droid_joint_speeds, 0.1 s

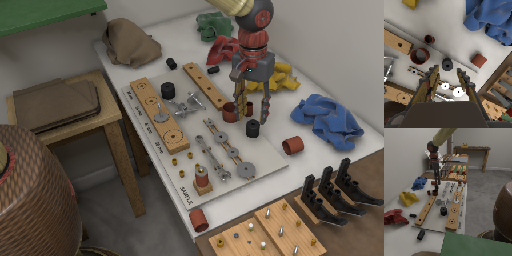R joints 9 38 12 81 -4 48 -38, 709 -118 95, 1 -5 -100, 53 -85 5, 48. Torso joints 244. Base. Camera 310 -681 705, 27 67 -69, 90 -43 -7

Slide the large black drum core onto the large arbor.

[0.05, 0.04, -0.02, -0.06, 0.14, 0.04, -0.05, 0.63, 0.000, 0.000, 0.000, 0.00]
